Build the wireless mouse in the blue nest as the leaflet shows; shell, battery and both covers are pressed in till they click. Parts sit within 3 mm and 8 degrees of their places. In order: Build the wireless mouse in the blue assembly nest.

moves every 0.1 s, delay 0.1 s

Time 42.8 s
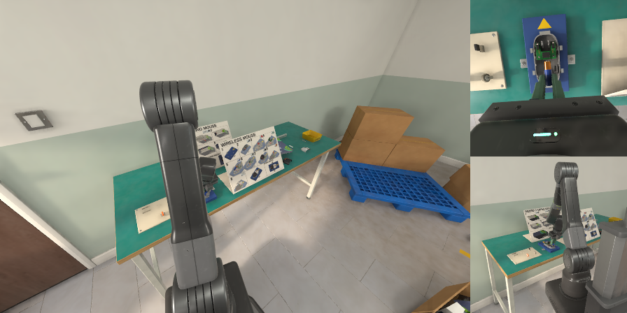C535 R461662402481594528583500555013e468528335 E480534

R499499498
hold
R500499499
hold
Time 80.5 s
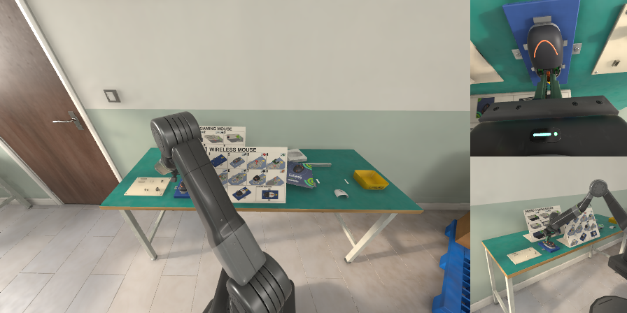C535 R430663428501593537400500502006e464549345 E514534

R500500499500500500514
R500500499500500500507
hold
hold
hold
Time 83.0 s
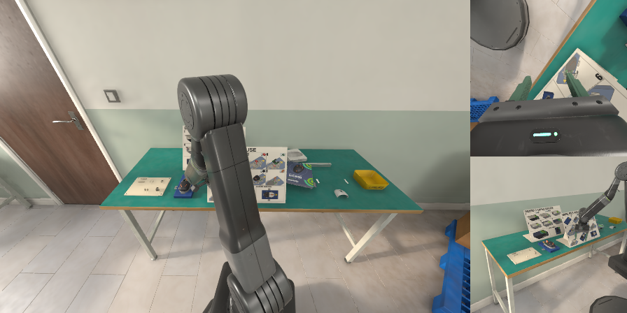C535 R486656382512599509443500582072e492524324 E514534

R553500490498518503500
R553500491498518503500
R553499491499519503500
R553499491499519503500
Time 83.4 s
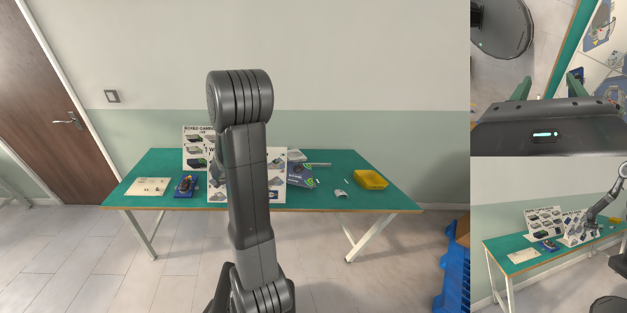C535 R509656378508600502468500595072e504522324 E514534

R552500491499518504500
R552500492499518504500
R553499492500519503500
R553499492500519503500
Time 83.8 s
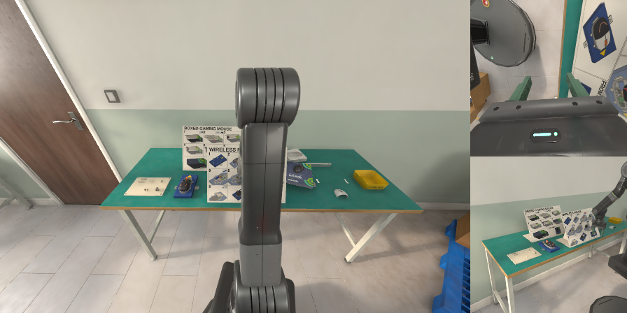C535 R532656374501600499497501600072e515522324 E514534

R553500492500518504500
R553500492501518504500
R553500492501519503500
R553499493501519503500
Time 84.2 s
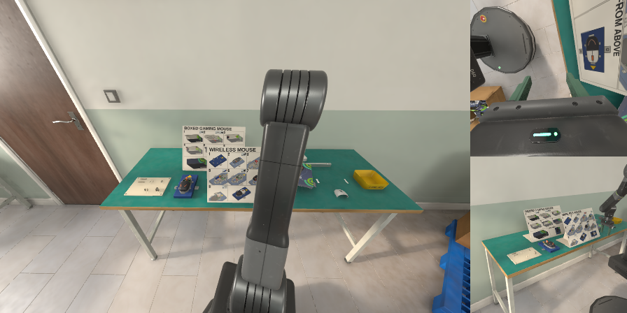C535 R555656370494600501526501597072e527523325 E514534

R553499493502518503500
R553500493502518503500
R552500493502519503500
R552499494502519503500
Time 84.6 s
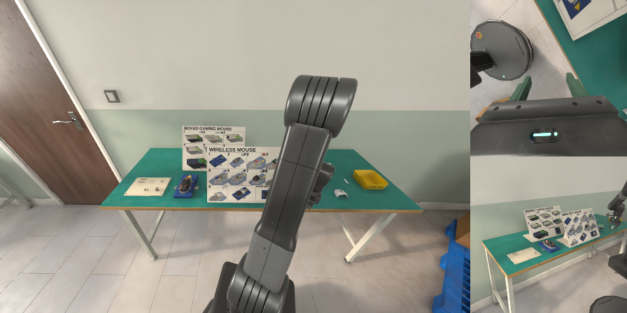C535 R579656367489599506552501585072e541525325 E514534

R552499496503519503500
R551500505503519502500
R549500516503520502500
R546499526504520502500
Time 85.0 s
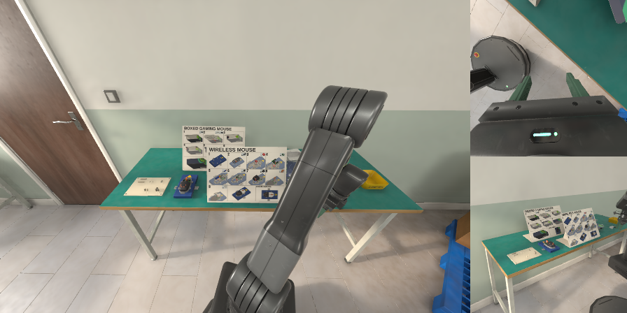C535 R602656366487598514575501566072e554530326 E514534

R542499533504519502500
R540499536504518501500
R540499536504518501500
R540499536505519501500
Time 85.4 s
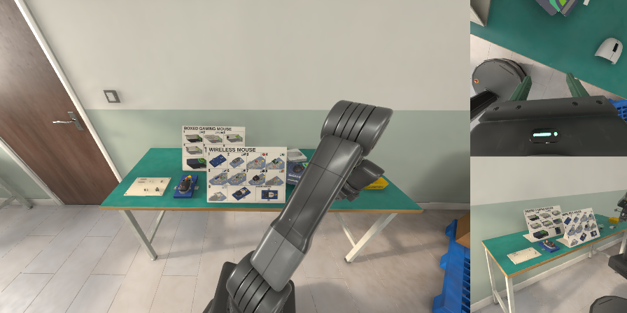C535 R622656380489597523591501541072e566539332 E514534

R540499536505519500500
R541498536505519500500
R540500535505518500500
R535508531504516499500
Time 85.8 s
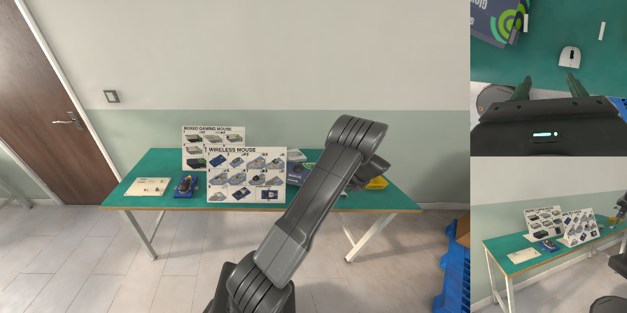C535 R640656396495595531599501513072e575550338 E514534

R527515525504513499500
R514511514503507499500
hold
hold
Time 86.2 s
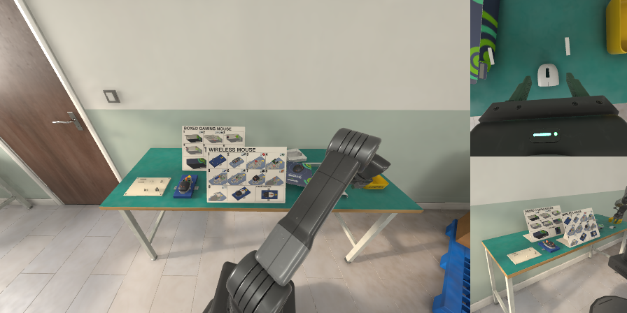C535 R653661406502593536600501494072e581561344 E514534

hold
R499499500500500500500
hold
R498504498
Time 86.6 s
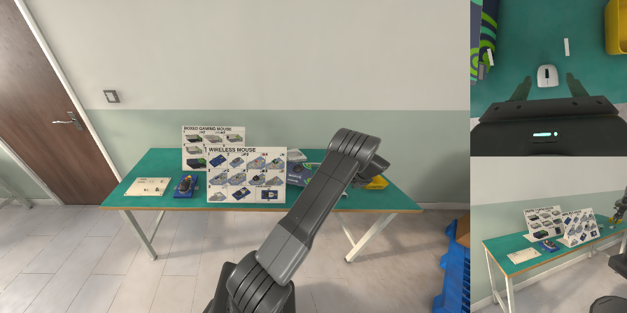C535 R653661406502593536600500494072e581560344 E514534

R496513496
R496519497
R497519498
R498517499
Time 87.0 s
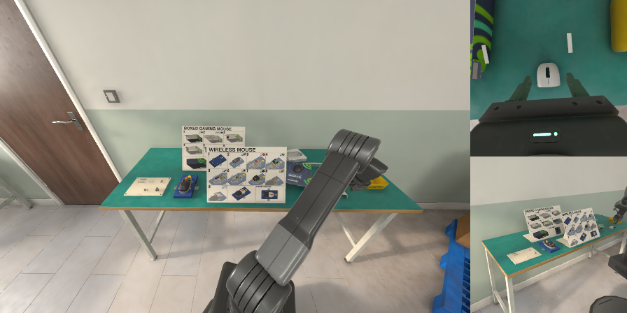C535 R652666405502593536600500494072e582562345 E514534

R499513499
R499508499
R499505499
R499502500
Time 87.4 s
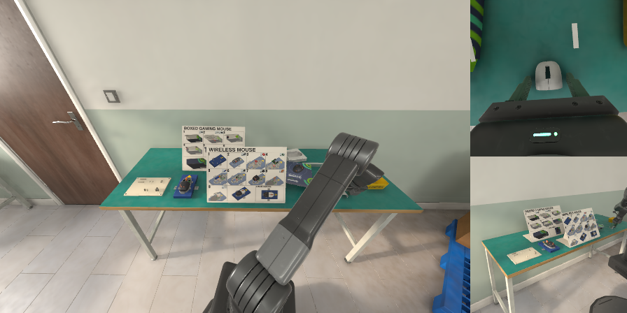C535 R652673405502593536600500494072e583565346 E514534

hold
hold
R499498499500500500475
hold
hold
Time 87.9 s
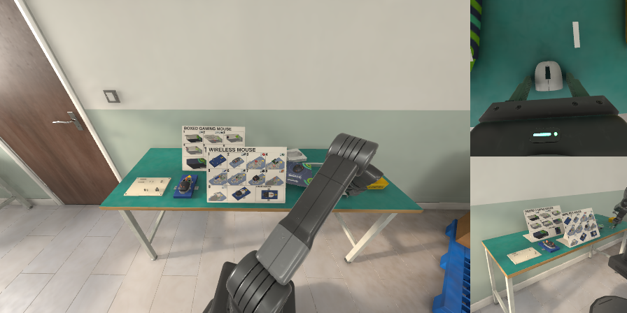C535 R652673405502593536600500494072e583565346 E514534

hold
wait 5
R499499500
R498499500
hold
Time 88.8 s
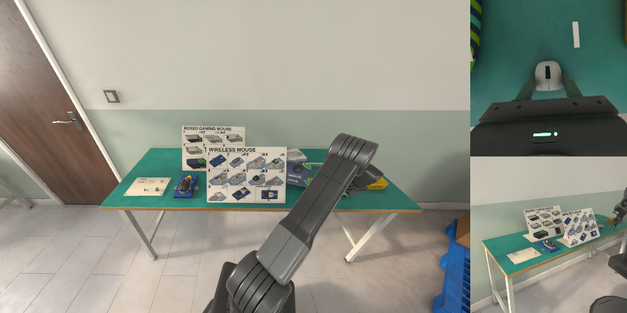C535 R652673405502593536600500494056e583565346 E514534

hold
hold
R499493500
R499485500
R499468499
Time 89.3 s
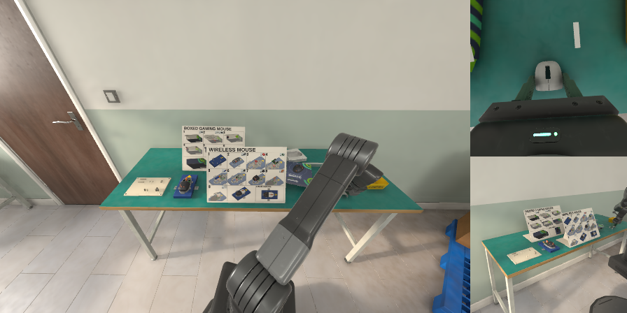C535 R651673405502593536600500494056e583565346 E514534

R497454498
R491450492
R482457485
R472473476
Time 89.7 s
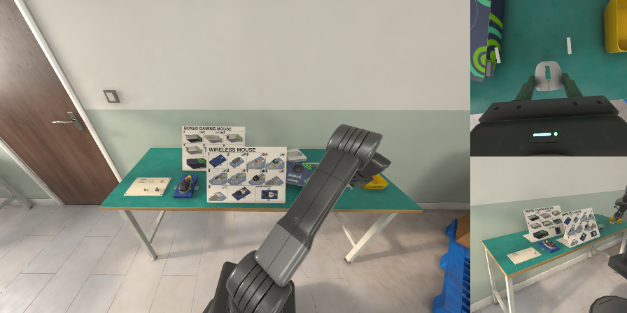C535 R650655404502593536600500494056e578555341 E514534

R463489469
R459497465
R459499465
R459499465
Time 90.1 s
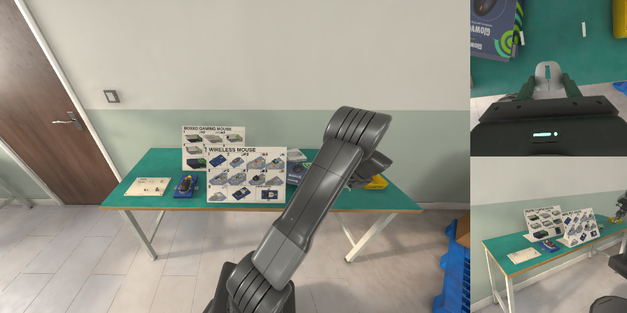C535 R635648392502593537600500494056e567540332 E514534

R459499465
R459499465
R458500466
R455499471500499500500
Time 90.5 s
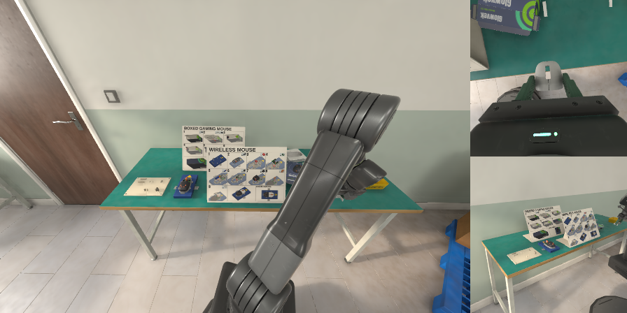C535 R617648376502593537600500494056e556530322 E514534

R452499478
R450499489
R448499499499499501500
R446500505
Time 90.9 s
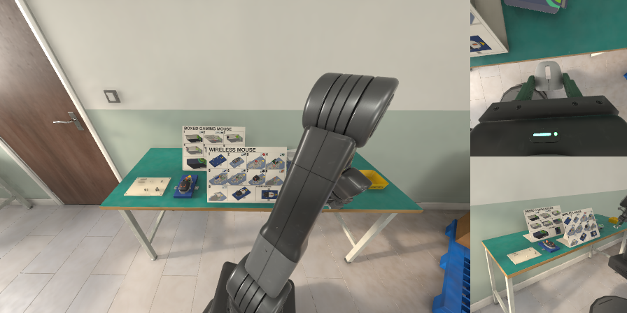C535 R597648367503593537600499495056e543522315 E514534

R447500507
R447499507
R447499507
R447499507
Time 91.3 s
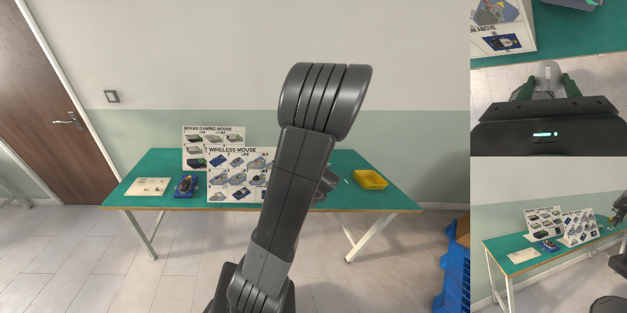C535 R573648370502593536600500495056e531519311 E514534

R447500507
R447500507
R447499508
R447499508
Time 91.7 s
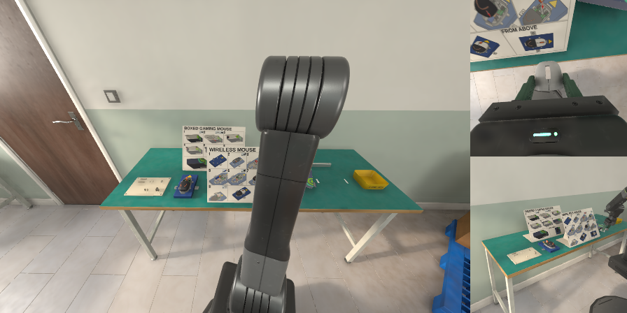C535 R550648374502593536600500495056e521517308 E514534

R447500508
R447500507
R447500507500499501500
R448500508
